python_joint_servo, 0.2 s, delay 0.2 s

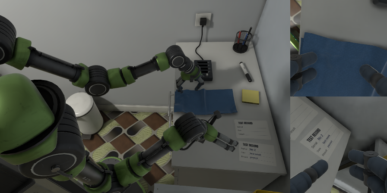R joints 15 -2 123 10 -86 68, 542 -397 688, 52 -63 -58, -27 -77 58, 27, tips 0 -23 145, 12 21 146, -12 21 147. L joints -26 34 67 10 -63 165, 661 -77 610, -1 1 -100, 77 -64 -2, 56, tips 0 37 145, 12 -37 146, -12 -37 146. Torso joints 674. Camera 147 -516 1480, 30 51 -81, 77 -62 -11
right.servo_j([0.271, -0.043, 2.148, 0.167, -1.509, 1.188])
right.gripper.move(0.027)
right.move_thumb(0.000, -0.023, 0.145)
right.move_index(0.012, 0.021, 0.146)
right.move_middle(-0.012, 0.021, 0.147)
left.servo_j([-0.450, 0.597, 1.174, 0.170, -1.107, 2.875])
left.gripper.move(0.056)
left.move_thumb(0.000, 0.037, 0.145)
left.move_index(0.012, -0.037, 0.146)
left.move_middle(-0.012, -0.037, 0.146)
torso.move(0.674)

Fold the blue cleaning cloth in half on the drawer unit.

left.servo_j([-0.510, 0.740, 0.936, 0.158, -1.011, 2.888])
left.gripper.move(0.043)
left.move_thumb(0.000, 0.029, 0.145)
left.move_index(0.012, -0.029, 0.146)
left.move_middle(-0.012, -0.029, 0.146)
